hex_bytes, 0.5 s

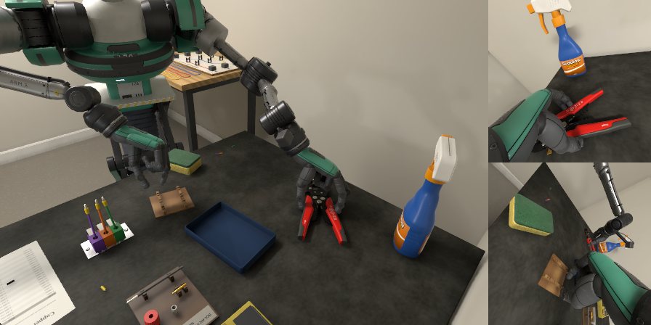R -205 392 528, 12 92 -38, 94 2 33, 11, tips 15 29 125, 15 64 125, 6 44 74, -10 40 66, -22 39 60. L 174 439 501, 0 95 -30, -99 4 14, 63, tips 15 -8 125, 24 -86 125, 6 -86 125, -11 -43 56, -22 -42 51. Base. Camera 457, 0 54 84, 100 0 0

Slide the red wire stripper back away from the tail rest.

82982F7FF7A889777DE36800800800800800800800800800800800800800800800AAA6D18F1719830AE97F9800800800800800800800800800800800800800800800800800800
